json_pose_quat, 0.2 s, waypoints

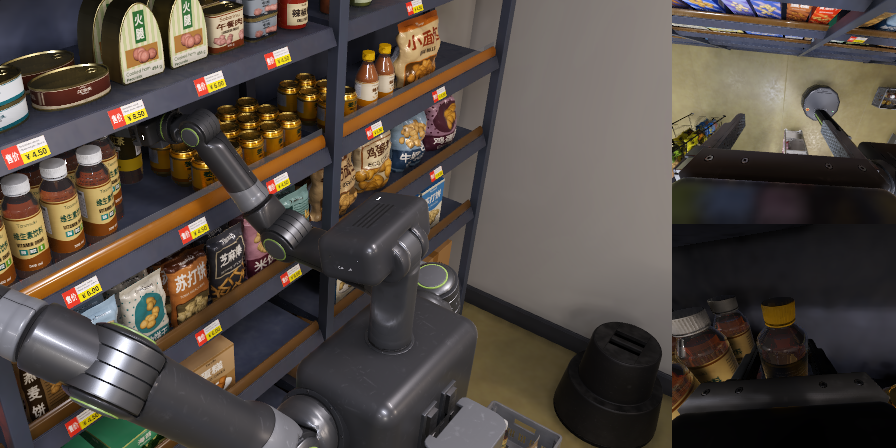R 833 -94 1622, 96 21 -18, 21 -98 0, 61. L 396 565 1612, 0 0 -100, 0 -100 0, 110. Camera -387 773 2298, 50 -68 -54, -79 -61 4
{"right": {"position": [0.833, -0.094, 1.622], "rotation": [0.066, -0.762, -0.083, -0.638], "gripper": 0.061}, "left": {"position": [0.396, 0.565, 1.612], "rotation": [0.000, 1.000, 0.000, -0.001], "gripper": 0.110}}

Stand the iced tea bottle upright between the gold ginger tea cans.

{"right": {"position": [0.832, -0.094, 1.624], "rotation": [0.066, -0.761, -0.083, -0.640], "gripper": 0.051}, "left": {"rotation": [0.000, 1.000, 0.000, 0.000]}}
